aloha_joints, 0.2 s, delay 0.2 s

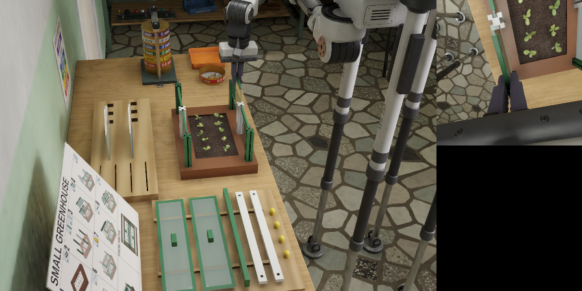R joints 88 99 -76 141 106 -91 -34, 528 -77 183, 1 0 -100, 100 -2 1, 5. Torso joints 639. Base. Camera 830 1316 1013, -14 -78 -61, -99 17 1
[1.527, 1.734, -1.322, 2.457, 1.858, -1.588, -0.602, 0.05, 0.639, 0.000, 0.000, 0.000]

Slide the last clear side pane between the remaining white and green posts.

[1.521, 1.666, -1.485, 2.492, 1.686, -1.536, -0.583, 0.00, 0.639, 0.000, 0.000, 0.000]
